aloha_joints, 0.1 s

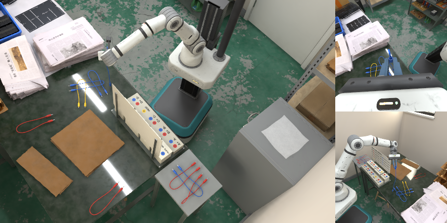R joints 23 31 80 -40 91 122, 496 -337 395, -52 -48 -71, -68 73 0, 11. Torso joints 506. Base. Camera 1410 468 1888, -46 -19 -87, -54 84 10
[0.395, 0.541, 1.395, -0.700, 1.593, 2.129, 0.10, 0.506, 0.000, 0.000, 0.000]

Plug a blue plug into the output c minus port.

[0.395, 0.541, 1.395, -0.701, 1.593, 2.129, 0.00, 0.506, 0.000, 0.000, 0.000]
